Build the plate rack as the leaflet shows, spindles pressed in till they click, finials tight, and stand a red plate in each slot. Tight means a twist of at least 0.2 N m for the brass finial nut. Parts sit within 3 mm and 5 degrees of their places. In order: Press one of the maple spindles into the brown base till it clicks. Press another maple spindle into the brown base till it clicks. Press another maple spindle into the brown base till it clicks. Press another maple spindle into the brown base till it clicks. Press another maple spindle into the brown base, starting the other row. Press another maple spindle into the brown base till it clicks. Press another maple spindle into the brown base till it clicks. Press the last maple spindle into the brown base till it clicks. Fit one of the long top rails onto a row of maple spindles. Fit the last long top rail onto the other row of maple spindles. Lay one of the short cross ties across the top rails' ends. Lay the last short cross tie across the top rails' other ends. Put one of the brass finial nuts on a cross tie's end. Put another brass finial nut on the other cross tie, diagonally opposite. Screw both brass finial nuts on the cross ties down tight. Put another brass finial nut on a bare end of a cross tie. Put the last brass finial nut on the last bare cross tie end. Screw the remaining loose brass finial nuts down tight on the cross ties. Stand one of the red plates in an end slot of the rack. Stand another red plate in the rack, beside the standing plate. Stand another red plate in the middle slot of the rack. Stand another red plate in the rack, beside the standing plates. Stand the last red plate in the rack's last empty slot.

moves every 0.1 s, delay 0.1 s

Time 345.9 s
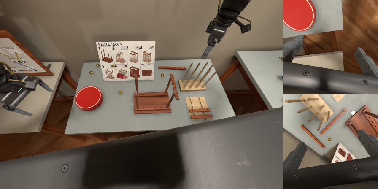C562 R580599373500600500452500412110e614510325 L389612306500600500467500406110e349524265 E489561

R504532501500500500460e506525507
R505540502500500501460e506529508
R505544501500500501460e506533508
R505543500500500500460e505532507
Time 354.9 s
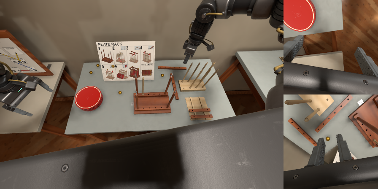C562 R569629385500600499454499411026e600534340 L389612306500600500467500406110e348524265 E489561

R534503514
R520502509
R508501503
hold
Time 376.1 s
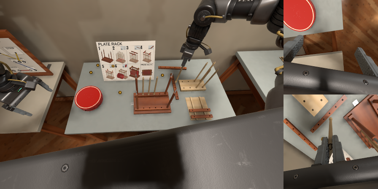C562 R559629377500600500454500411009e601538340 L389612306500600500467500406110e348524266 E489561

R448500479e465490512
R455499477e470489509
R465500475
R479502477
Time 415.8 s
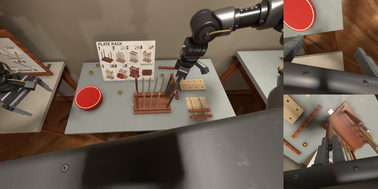C562 R547629347501600500454501411009e602536340 L389612306500600500467500406110e348524265 E489561

R469500472
R481502475
R491505480
R497512486
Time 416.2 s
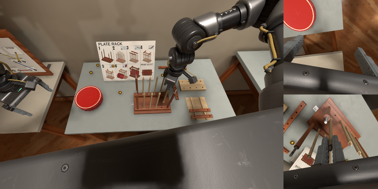C562 R534630335501600500454501411009e588536345 L389612306500600500467500406110e349524265 E489561

R499516492
R499512497
hold
hold
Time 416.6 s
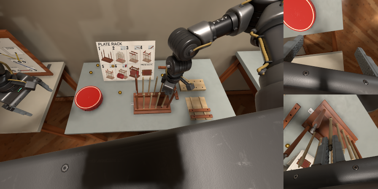C562 R533635331500600500454500411009e585541346 L389612306500600500467500406110e348524265 E489561

R500500499
hold
R501502500
R501504500
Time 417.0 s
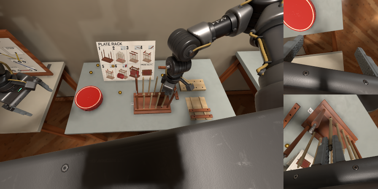C562 R533635331500600500454500411009e585541347 L389612306500600500467500406110e349524266 E489561

R501507500
R501509500
R500512499
R500513500
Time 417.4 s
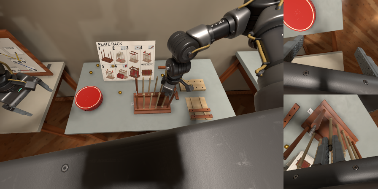C562 R533638331500600500454500411009e586543346 L389612306500600500467500406110e349524265 E489561

R500513500
R500512500
R500509500
hold
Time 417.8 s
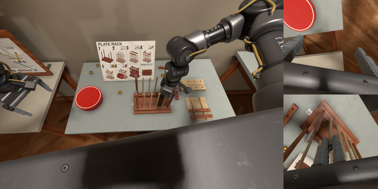C562 R533642332500600500454500411009e585547347 L389612306500600500467500406110e349524266 E489561

R501506500
R501500500
R500497500
R500496500
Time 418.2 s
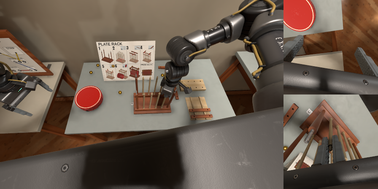C562 R533642331500600500454500411009e586547347 L389612306500600500467500406110e349524266 E489561

hold
hold
hold
R500496500500500500517
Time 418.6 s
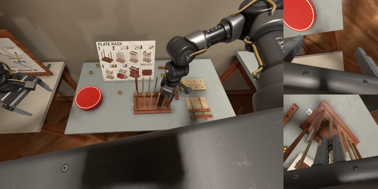C562 R533642331500600500454500411009e585547346 L389612306500600500467500406110e348524265 E489561

hold
hold
hold
R500499499
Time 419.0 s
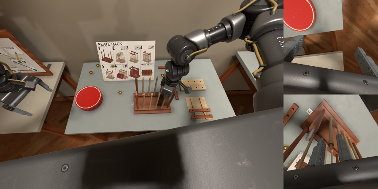C562 R533641331500600500454500411026e586546347 L389612306500600500467500406110e349524265 E489561

R500490500e500489500
R500478500e500478499
R501463500e504464497
R501455500500501500519e504452494
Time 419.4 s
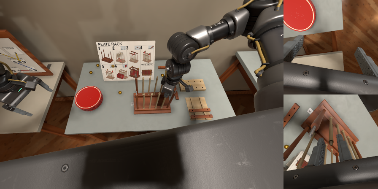C562 R533637331500600500454500411026e585542346 L389612306500600500467500406110e348524265 E489561

R502461501e503457492
R504475504500502500500
R509488515500505500500
R516496526500509500500
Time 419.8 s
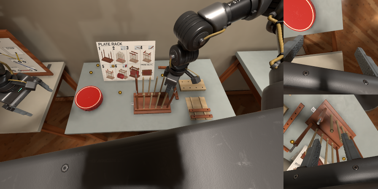C562 R534622332500600500453500412045e588526344 L389612307500600500467500406110e349524266 E489561

R524501537500513500500
R529501544500516500500
R531500546500517500500
R530500547500518500500e519502492
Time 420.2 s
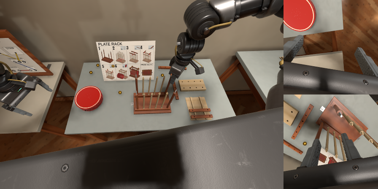C562 R543621346500600500439500421045e598527340 L389612306500600500467500406110e348524265 E489561

R529505546500519500500e512504495
R527513544501519500500
R523529536501519500500
R518542527501519499500
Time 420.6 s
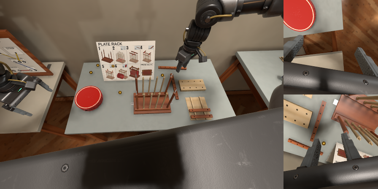C562 R555623365499600500420499440045e604530338 L389612306500600500467500406110e349524266 E489561

R513551519500519499500
R509554516501518500500e492534507
R508555514501518500500e491536506
R508555514501517500500e488537506
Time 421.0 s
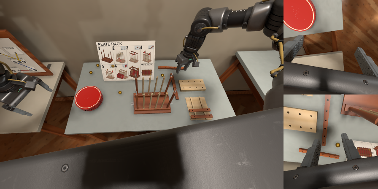C562 R561642374500600499407500463045e602542340 L389612306500600500467500406110e348524265 E489561

R507554513501517500500e487538504
R507552512501516500500e486538503
R506542509501513500500e489533501
R504528507501509500500e491520500
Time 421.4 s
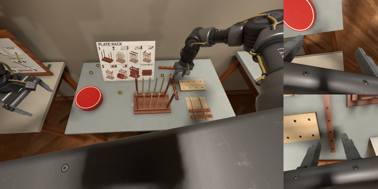C562 R564663380500600500401500486045e597558342 L389612306500600500467500406110e348524265 E489561

R500514503501505500500e494509500
Re498504500
hold
R500500500
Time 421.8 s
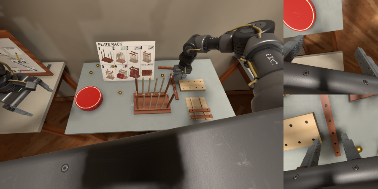C562 R565671381500600500400500495045e594563342 L389612306500600500467500406110e349524265 E489561

hold
hold
R500510500
R499521501
